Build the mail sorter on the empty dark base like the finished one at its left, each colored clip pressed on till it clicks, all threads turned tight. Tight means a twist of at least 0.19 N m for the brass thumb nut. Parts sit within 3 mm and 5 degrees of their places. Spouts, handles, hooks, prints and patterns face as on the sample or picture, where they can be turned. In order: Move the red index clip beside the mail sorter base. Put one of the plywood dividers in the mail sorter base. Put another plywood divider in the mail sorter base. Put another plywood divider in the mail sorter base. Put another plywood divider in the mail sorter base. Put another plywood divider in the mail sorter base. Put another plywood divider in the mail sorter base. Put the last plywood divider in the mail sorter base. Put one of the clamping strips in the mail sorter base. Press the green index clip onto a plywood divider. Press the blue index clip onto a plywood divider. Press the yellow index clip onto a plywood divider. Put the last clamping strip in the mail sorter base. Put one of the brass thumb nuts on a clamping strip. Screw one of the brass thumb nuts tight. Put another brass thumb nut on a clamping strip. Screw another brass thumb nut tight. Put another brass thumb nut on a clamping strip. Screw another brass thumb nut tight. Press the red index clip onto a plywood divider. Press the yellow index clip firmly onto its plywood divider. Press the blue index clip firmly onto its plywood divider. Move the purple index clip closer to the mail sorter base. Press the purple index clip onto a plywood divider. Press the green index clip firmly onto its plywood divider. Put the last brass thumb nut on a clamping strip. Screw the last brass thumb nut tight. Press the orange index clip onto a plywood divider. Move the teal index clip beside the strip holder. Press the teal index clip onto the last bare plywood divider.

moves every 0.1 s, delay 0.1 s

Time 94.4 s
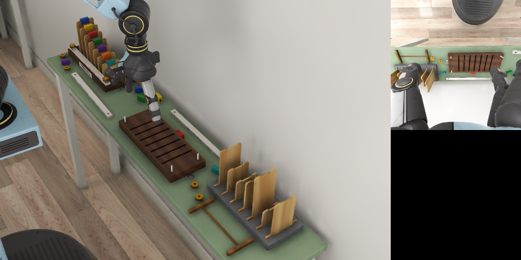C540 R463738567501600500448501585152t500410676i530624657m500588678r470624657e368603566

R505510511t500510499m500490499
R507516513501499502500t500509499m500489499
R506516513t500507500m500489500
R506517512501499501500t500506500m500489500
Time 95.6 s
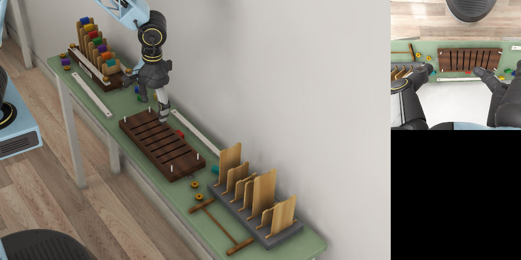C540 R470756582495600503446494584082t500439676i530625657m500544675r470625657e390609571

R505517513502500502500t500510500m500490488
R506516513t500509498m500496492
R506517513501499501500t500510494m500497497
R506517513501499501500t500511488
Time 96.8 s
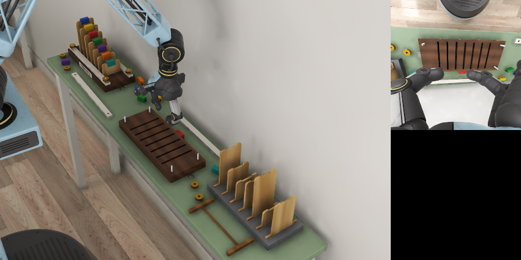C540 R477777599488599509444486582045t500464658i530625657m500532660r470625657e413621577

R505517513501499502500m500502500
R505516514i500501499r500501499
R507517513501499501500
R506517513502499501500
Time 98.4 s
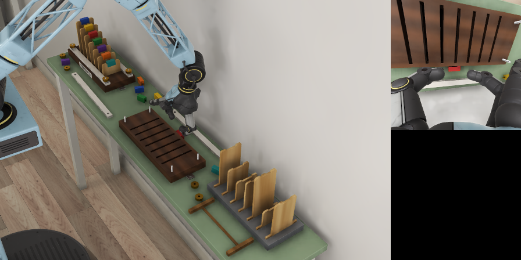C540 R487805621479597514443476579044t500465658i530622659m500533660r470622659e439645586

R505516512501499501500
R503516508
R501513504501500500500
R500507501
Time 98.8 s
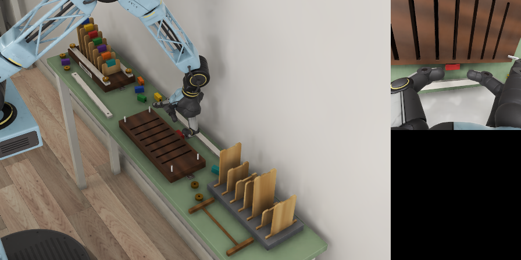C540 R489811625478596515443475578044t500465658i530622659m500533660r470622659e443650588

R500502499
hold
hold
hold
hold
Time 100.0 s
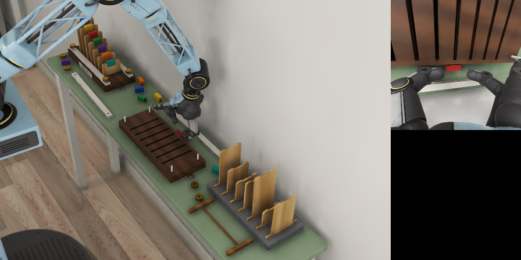C540 R489812625478596515443474578044t500465658i530622659m500533660r470622659e444651587

R501510500504501495500
R501512501503501495500t500503500i500502498m500499500r500502498
R500513501t500507500m500495500
R501511501501500499500
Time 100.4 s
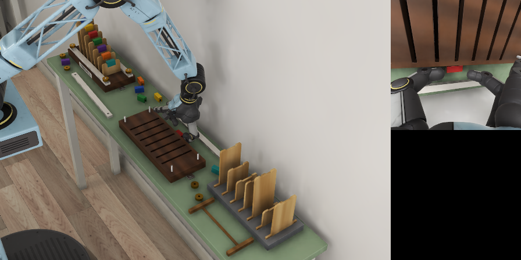C540 R490816625484597520442474577044t500465658i530622659m500533660r470622659e445652584

R500507500i500503497m500495500r500503497
Rt500503500m500495500
Rt500502500m500500501
Rt500501499m500496499
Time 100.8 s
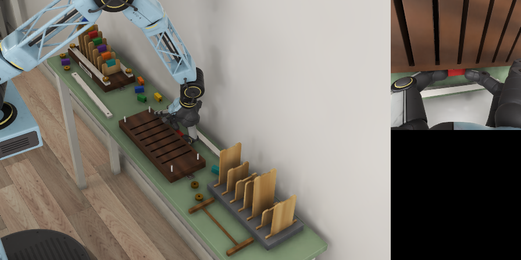C540 R490819625484597521442474577033t500471658i530621660m500528660r470621660e447654583

Ri500502498m500496498r500502498
Rt500502499i500501499m500494498r500501499
Rt500502499i500501499r500501499
hold
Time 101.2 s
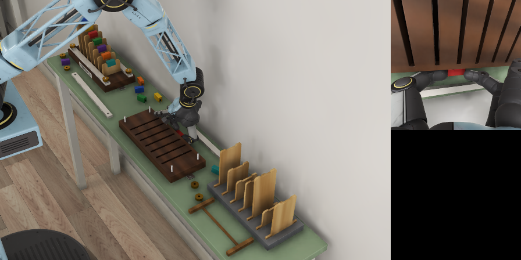C540 R490819625485597521442474577031t500471658i530618663m500526659r470618663e446654583

Ri500502498r500502498
Ri500502498r500502498
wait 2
R500494500
R501488501
R505482504500502499500t500504498e491489505
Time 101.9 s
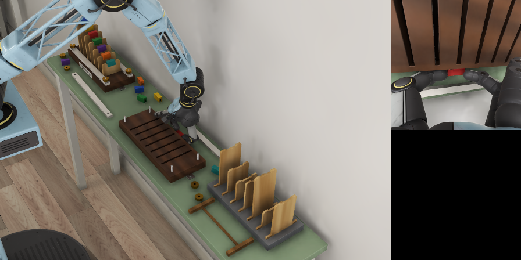C540 R490818625484597521442474577031t500471658i530616664m500526659r470616664e446653583

R508480507500505500500i500504497m500495498r500504497e490489507
R505481511500509500500t500505498i500503497m500494498r500503497
R496483512500513500500m500493497
R477485515500516500500t500505498i500501499m500492497r500501499
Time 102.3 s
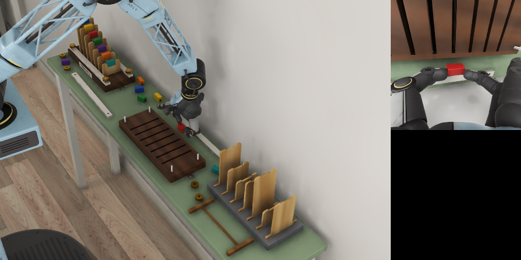C540 R492810628487597522449474582030t500472657i530617664m500526660r470617664e441647586

R460488517500518500500t500506498m500491497
R449489517500519500500m500490496
R446489517500519500500
R446488517500519500500t500508497i500503498m500488495r500503498
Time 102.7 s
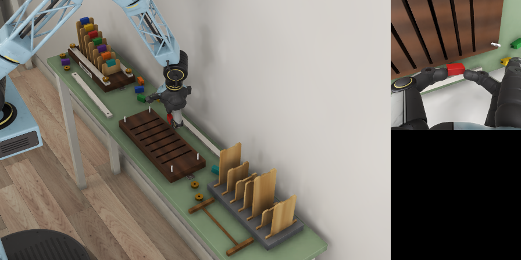C540 R476805635493597525472474592030t500472658i530615665m500526660r470615665e430637589

R445488518500519500500
R446488518500520501500t500509496i500502499m500486494r500502499
R446489517500520501500
R452492515500517501500t500509496i500499501m500484493r500499501
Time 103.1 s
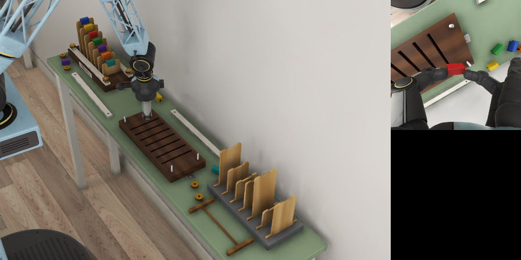C540 R454800643500597526499474597030t500472658i530617663m500526660r470617663e417627593

R457497512500513501500
R464509507500508500500t500510495m500483492
R467522503500504500500
R469532500t500512494i500499501m500482491r500499501
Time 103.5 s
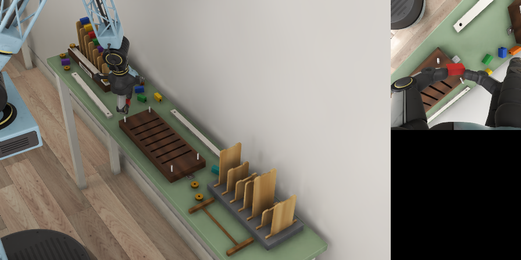C540 R437801647505597526515474595030t500472658i530616665m500526660r470616665e416627595

R470535499e548534488
R477529499i500498501m500480490r500498501e542534490
R487522500e532527493
R495517500t500513494m500479490e523521496
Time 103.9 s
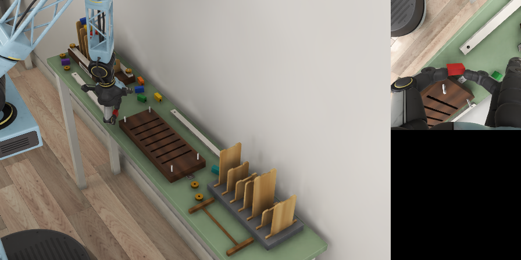C540 R427813647505597525516474595030t500472658i530614666m500526660r470614666e429637592

R498515500t500514493i500502498m500478489r500502498e518518497
hold
R500502500t500515493i500504497m500477488r500504497
Rt500515493m500476487
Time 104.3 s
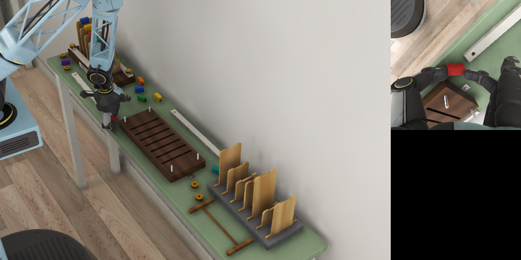C540 R425818647505596526516474595030t500472658i530608670m500526660r470608670e436644591

R500501500
Rt500512494i500503498m500480490r500503498
Rt500504498i500501499m500493497r500501499
Rt500499500i500501500m500500501r500501500
Rm500501500
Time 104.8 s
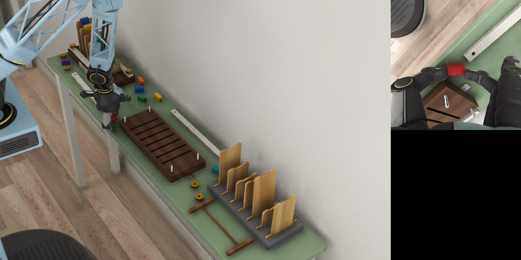C540 R425819647505596526516474595030t500472658i530606671m500526660r470606671e436644591

Rt500498500i500502499r500502499
Rt500498500i500501500m500502500r500501500
R500501500t500496500m500504500
Rt500495500i500505497m500506500r500505497
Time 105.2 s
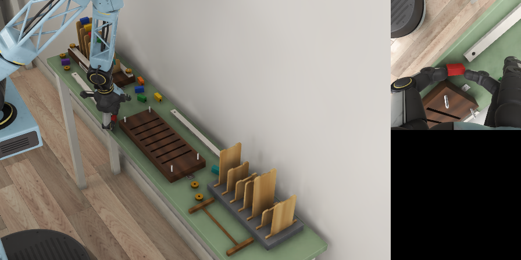C540 R425819647505596526516474595034t500470658i530608670m500528660r470608670e437644591

Rt500496500i500508494r500508494
Ri500507495m500502500r500507495
R500498500t500499500i500509493r500509493
R500493500t500496500i500509493m500503500r500509493
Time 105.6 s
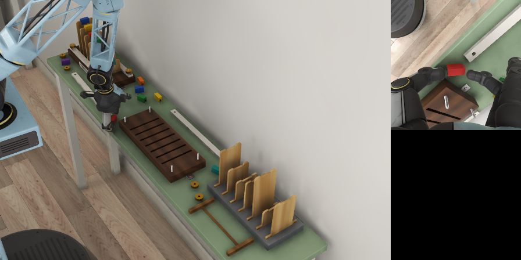C540 R425819647505596526516474595041t500467658i530615665m500532660r470615665e437644591

R501487499500501500500t500493505i500506495m500506505r500506495
R507483493499504500500t500490511i500505495m500509511r500505495
R515483486498507501500t500490515i500504497m500511515r500504497
R525483476496512501500t500490514i500503497m500508512r500503497
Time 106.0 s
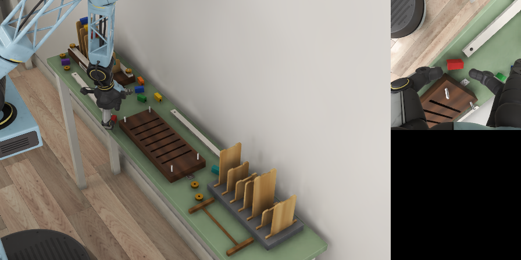C540 R427814645505597525519474595057t500459664i530621660m500540668r470621660e432639591

R533482470495516502500t500490509m500510508
R535482469495517502500t500489504i500502498m500511503r500502498
R534483471495516501500t500489501m500512502
R534483470495517502500m500508500e467485524
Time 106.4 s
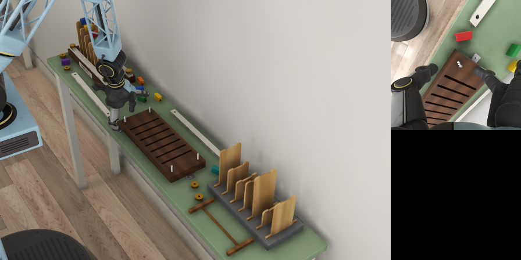C540 R441806632507598517542481589087t500444677i530625657m500554678r470625657e415627597

R536482468495518503500t500495499
R538481464495519503500m500502500
R539481464495519503500
R537482465495519504500t500499500
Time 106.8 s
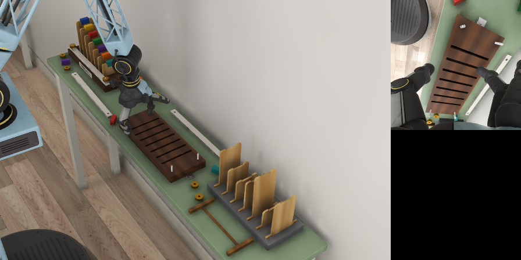C540 R456798618506599510564488576096t500439676i530625657m500559678r470625657e406624603

R538483465495518504500
R538483466495518504500
R537483467495518503500
R531486473496515503500
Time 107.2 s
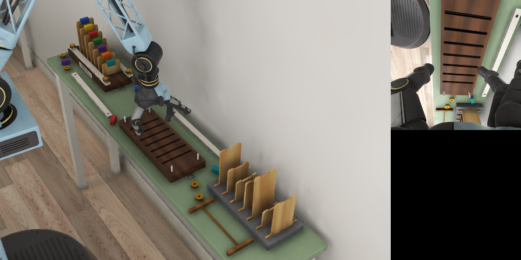C540 R469792606502600504580496560097t500439676i530625657m500559678r470625657e406625606

R521490480497510502500
R512495489498518501500e501506513
R505498496499533500500e496507521
R501500501499544500500
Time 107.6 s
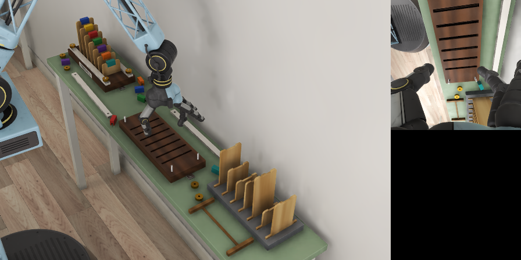C540 R477788598500600501593500538097t500439676i530625657m500559678r470625657e408627610

R500500501499548500500
R500500500499549500500
R499500500500549500500
R500500500500548499500e494512526
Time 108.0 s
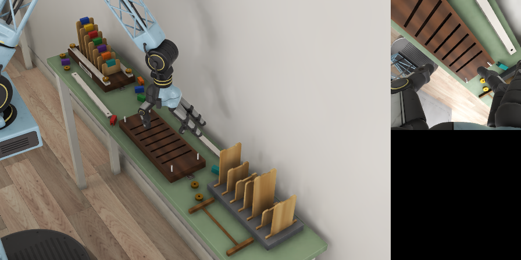C540 R477788598499600500593501463097t500439676i530625657m500559678r470625657e405632622

R500500500500548500500
R500500500500548500500
R500500500500548500500
R504499496500538500500e497514521
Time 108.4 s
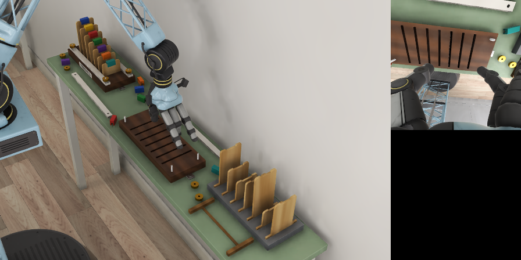C540 R477788598500600501555501417097t500439676i530625657m500559678r470625657e403636630

R509498492500523500500e504512512
R520495483500514500500
R531489472500514500500
R538487465500517500500
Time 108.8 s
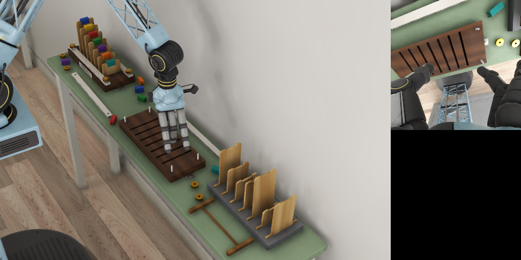C540 R484786592500600501521501402097t500439676i530625657m500559678r470625657e407642634

R542486463500518500500
R543485462500519500500e532520491
R542485461500519500500e532521491
R542486462500520500500
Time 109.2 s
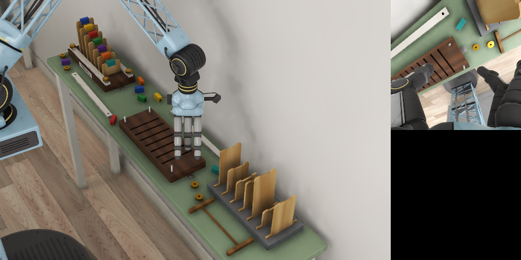C540 R501780577499600501494501400097t500439676i530625657m500559678r470625657e420650630

R542485462500520499500
R543485461500520499500
R542485462500519500500e532523481
R543486462500519500500
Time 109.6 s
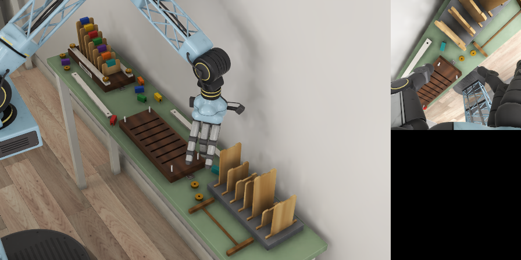C540 R519773561499600501466500406097t500439676i530625657m500559678r470625657e433658623

R542486463500519499500
R542487462500520499500
R542489461500520499500e532526469
R544494461500520499500e533530466
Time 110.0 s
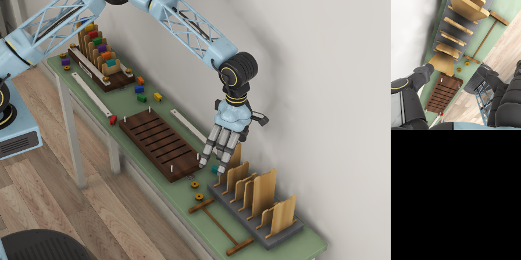C540 R534769547499600501444500417097t500439676i530625657m500559678r470625657e443665614

R544498462500519499500e532531462
R540500464500518499500
R535500468500516499500
R525503478500511499500
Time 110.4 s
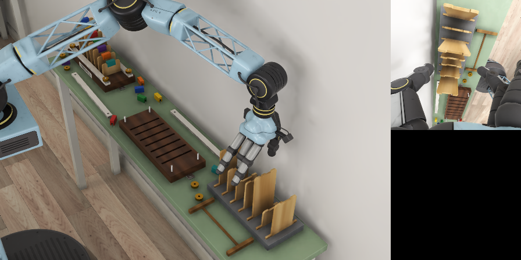C540 R551768532499600500423499436097t500439676i530625657m500559678r470625657e456678599

R514506488500506499500
R505506497
R501503500
R500501500500500499500
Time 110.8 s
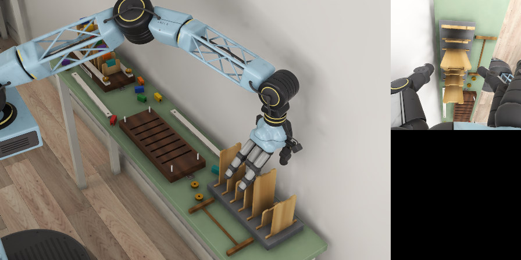C540 R556769527499600500418499442097t500439676i530625657m500559678r470625657e461684590

hold
hold
R498501501
R496504503500501499500
R495509504
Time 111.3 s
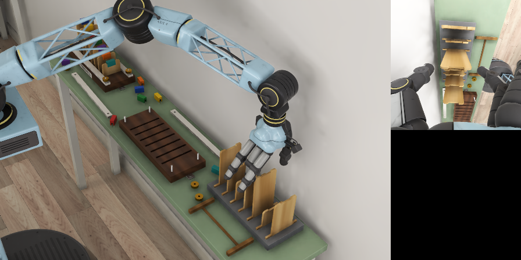C540 R556770527500600500418500442097t500439676i530625657m500559678r470625657e461683591

R497514503t500501500
R499517501t500504500m500497500
R499516500t500508500m500493500e502510504
R499510500t500510500m500490500
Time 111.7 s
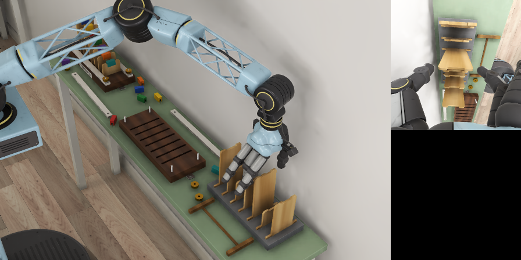C540 R555776528500600500418500443094t500440676i530625657m500558678r470625657e461685593

R500504501t500509500m500488498
Rt500507499m500488493
Rt500499500m500495497
Rt500508500i500496503m500489501r500496503
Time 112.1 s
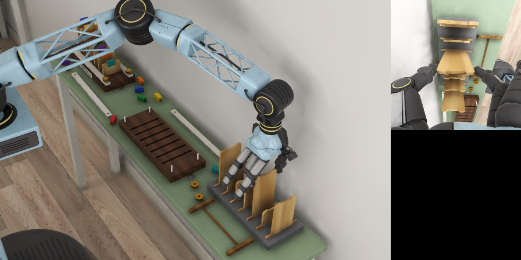C540 R555778528500600500418501443078t500447676i530625657m500549675r470625657e461686594

Rt500516499i500493506m500479501r500493506
Rt500522497i500493506m500472497r500493506
R500495500i500492506m500471495r500492506
R500488500t500523497i500492506m500468494r500492506
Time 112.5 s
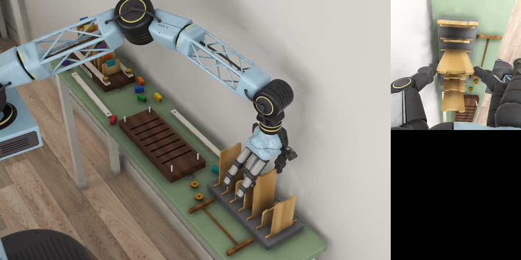C540 R555777528500600500418500443076t500448676i530618662m500548677r470618662e461686594

R498482498i500492506r500492506
R494482496i500492505r500492505
R484485489i500492505r500492505
R472489481i500492505r500492505
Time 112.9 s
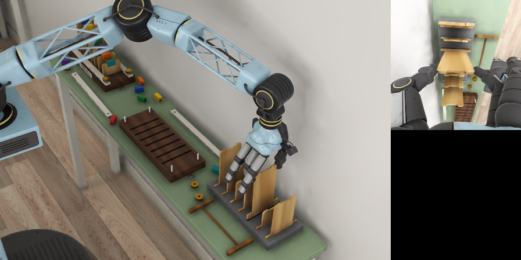C540 R553771527501600500418501443076t500449676i530608669m500548678r470608669e459681594

R462490474i500492505r500492505e489479506
R457491470i500492504r500492504e489479505
R458491474e489479504
R463492481
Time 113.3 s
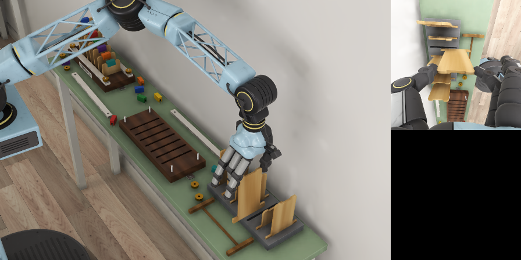C540 R538767517501600501418501443076t500449676i530599675m500548678r470599675e455672595

R468494498i500497501r500497501
R472496518
R471496535e478484535
R469495543e473483540
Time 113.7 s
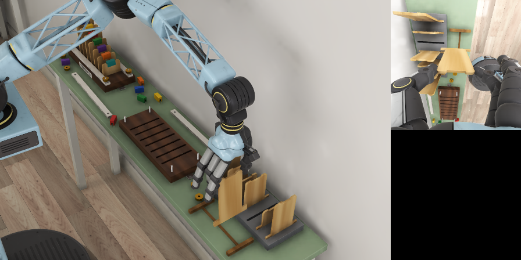C540 R526766516501600501418501443076t500449676i530596676m500548678r470596676e450666599

R467496546e470482540
R467496547e468481538
R466496547501500502500e467482536
R466496547e465484534
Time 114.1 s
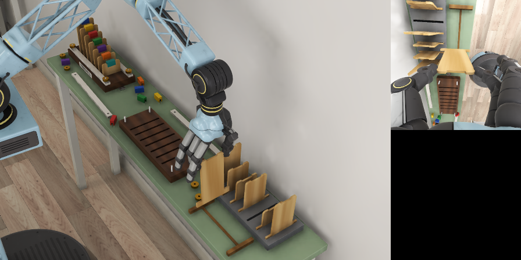C540 R511764537501600501418501443076t500449676i530595676m500548678r470595676e435656619

R467496546e463484533
R467496547e461485532
R467496547e460485530
R467497547e459487528
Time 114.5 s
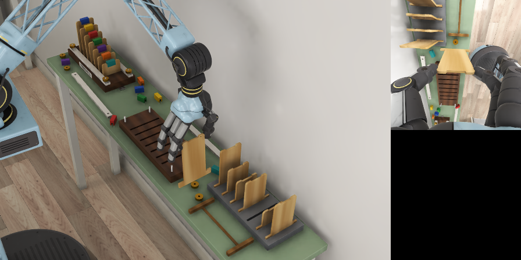C540 R498762556500600501418501443076t500449676i530595676m500548678r470595676e418650632

R467496546501500501500e458487526
R466496547e457489524
R467496546e455490523
R467496547e454491521
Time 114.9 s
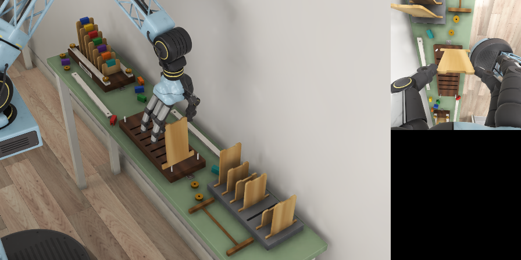C540 R484761575500600502418501443076t500449676i530595676m500548678r470595676e400644643

R467496546501500501500e454492519
R466496546e453494517
R467497546e453496516
R468498547501499501500e454497514
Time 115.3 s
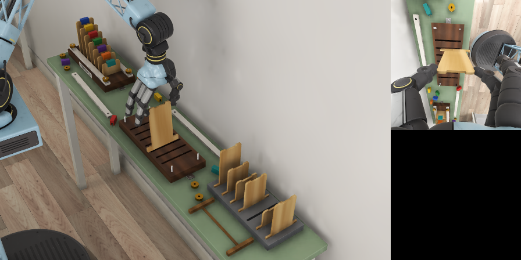C540 R470760594499600502418501443076t500449676i530595676m500548678r470595676e379642650

R473503548e459501515
R478508549e465507515
R483513551
R486516553
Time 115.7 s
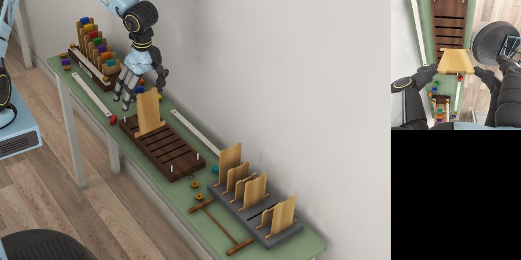C540 R460762614499600503418501442076t500449676i530595676m500548678r470595676e363644657

R489517549
R491515542501500501500
R494512529e490511510
R497511515e496509508
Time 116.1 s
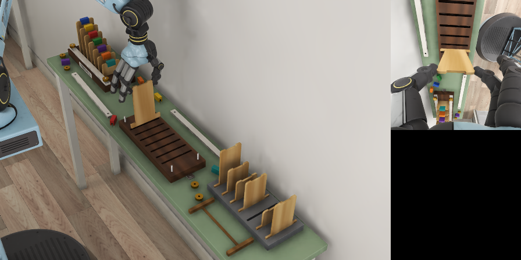C540 R455768633498600503418500443076t500449676i530595676m500548678r470595676e356649662

R499509505e500505504
Re502500500
hold
hold
